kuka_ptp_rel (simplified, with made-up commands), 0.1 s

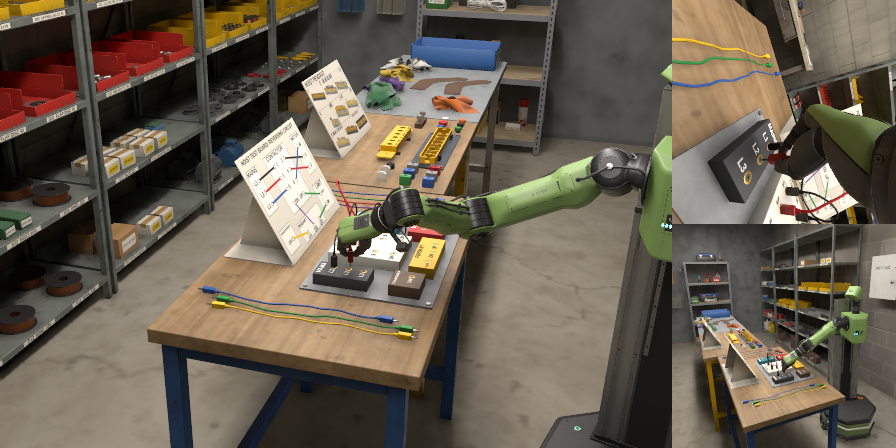R joints 29 58 83 -102 22, 421 -665 884, -45 -36 -82, 52 -85 8, 1, tips 14 36 124, 16 59 126, 7 45 63, -10 43 56. Torso joints 539. Base. Camera 1854 181 1676, -78 -48 -40, -53 85 1

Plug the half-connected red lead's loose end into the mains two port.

PTP_REL {A1 -0.51, A2 0.15, A3 0.13, A4 0.14, A5 0.87}
GRIP(0.0)
